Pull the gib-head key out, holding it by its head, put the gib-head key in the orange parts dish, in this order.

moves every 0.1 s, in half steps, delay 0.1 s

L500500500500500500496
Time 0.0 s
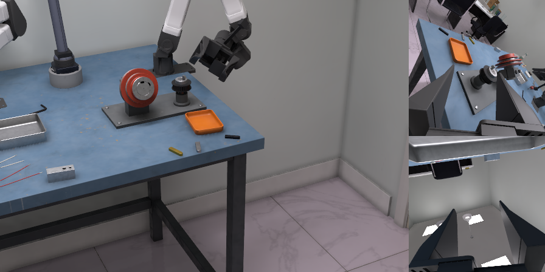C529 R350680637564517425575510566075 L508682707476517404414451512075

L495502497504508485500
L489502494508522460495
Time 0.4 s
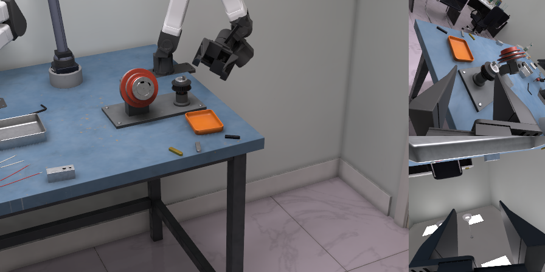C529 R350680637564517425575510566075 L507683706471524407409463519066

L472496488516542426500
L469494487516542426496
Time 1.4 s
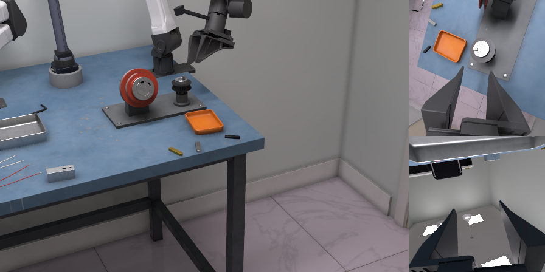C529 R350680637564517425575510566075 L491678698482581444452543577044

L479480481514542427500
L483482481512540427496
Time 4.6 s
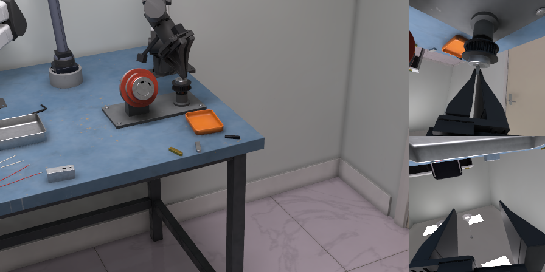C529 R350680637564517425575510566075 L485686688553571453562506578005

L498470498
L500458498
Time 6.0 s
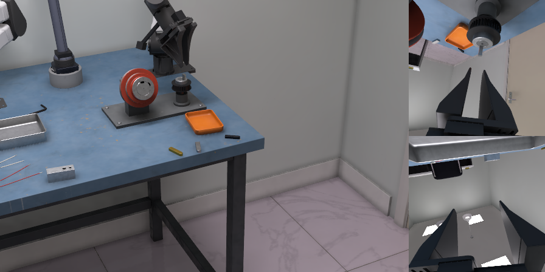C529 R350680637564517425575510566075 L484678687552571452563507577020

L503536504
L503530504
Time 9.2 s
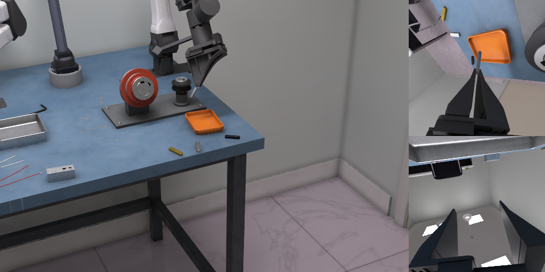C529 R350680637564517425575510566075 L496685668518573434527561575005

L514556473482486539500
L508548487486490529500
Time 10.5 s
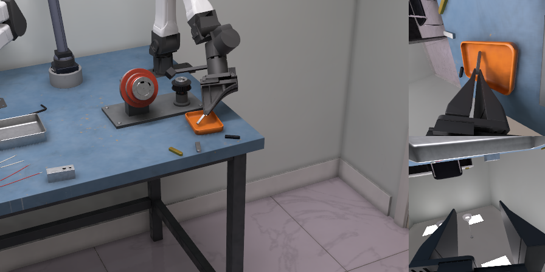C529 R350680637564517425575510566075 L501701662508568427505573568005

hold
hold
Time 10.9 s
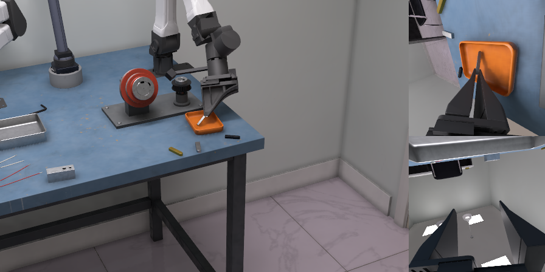C529 R350680637564517425575510566075 L501701662508568427505573568006

hold
hold
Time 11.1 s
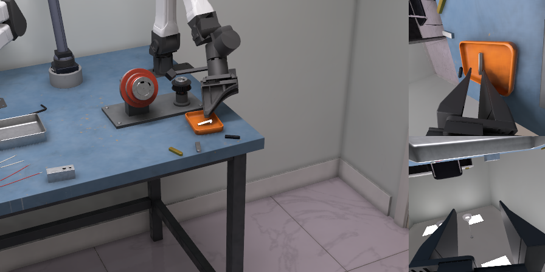C529 R350680637564517425575510566075 L501701662508567427505573568019

L498504502
L500482502498502500500
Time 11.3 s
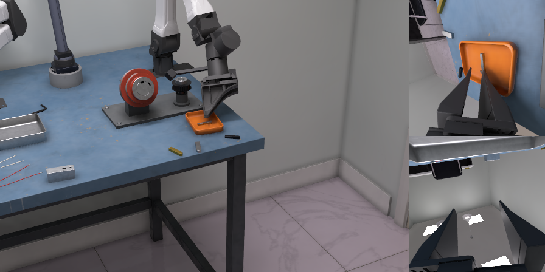C529 R350680637564517425575510566075 L501701662508567427505573568019

L501458504498502500518
L504428512
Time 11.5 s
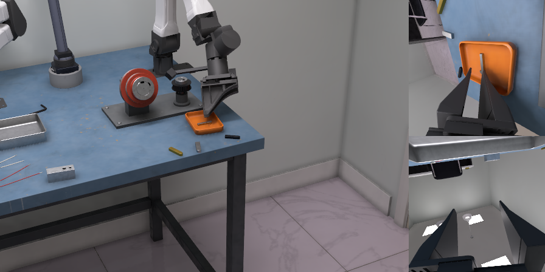C529 R350680637564517425575510566075 L500701663507568427504573568019

L507406515495502497533
L506404521
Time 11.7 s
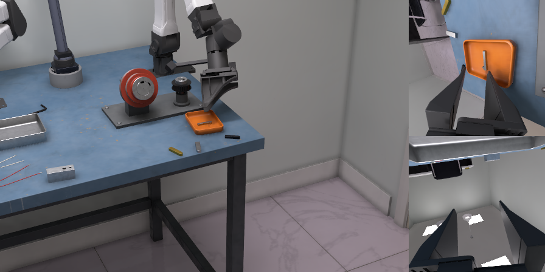C529 R350680637564517425575510566075 L501695665507569428504572569049

L500418524495502497518
L496434527
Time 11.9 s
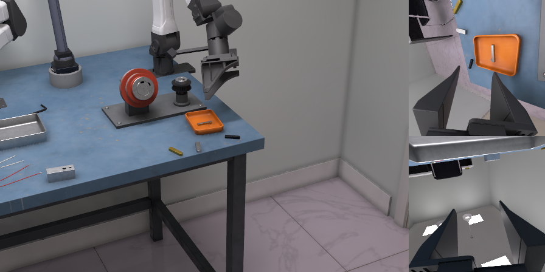C529 R350680637564517425575510566075 L501686667507568427505573568068

L496446523
L498462514
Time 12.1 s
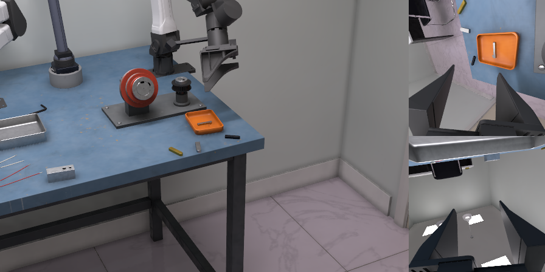C529 R350680637564517425575510566075 L500681669507568427504573568075

hold
hold
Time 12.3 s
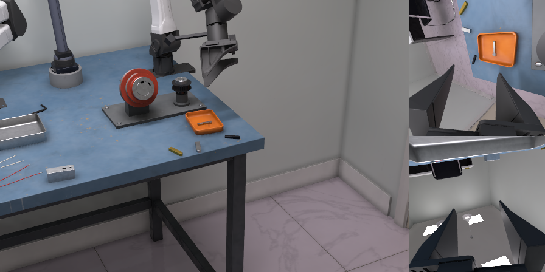C529 R350680637564517425575510566075 L500679671507568427504573568075

hold
hold
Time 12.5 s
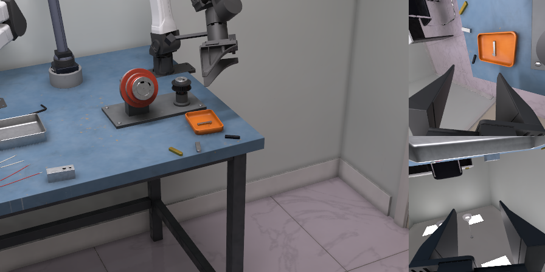C529 R350680637564517425575510566075 L500679671507568427504573568075

hold
hold
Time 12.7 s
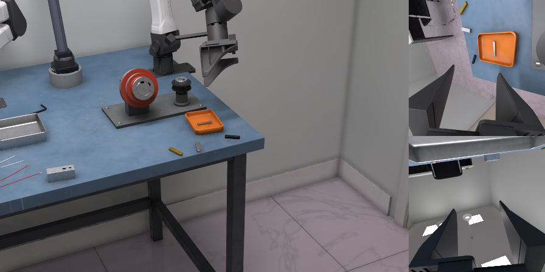C529 R350680637564517425575510566075 L500679671507568427504573568075

hold
hold
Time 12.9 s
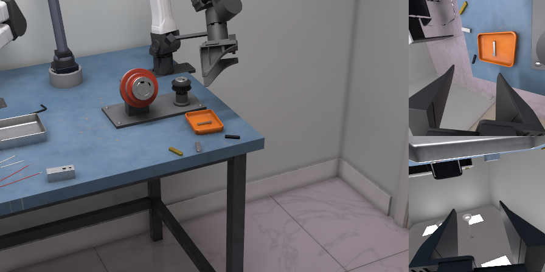C529 R350680637564517425575510566075 L500679671507568427504573568075

hold
hold
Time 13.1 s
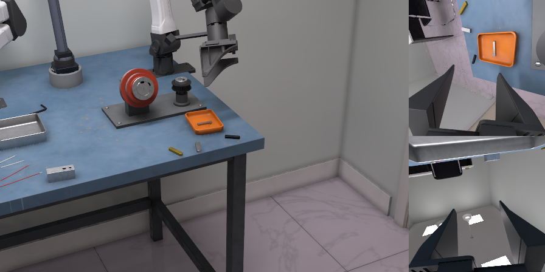C529 R350680637564517425575510566075 L500679671507568427504573568075

done
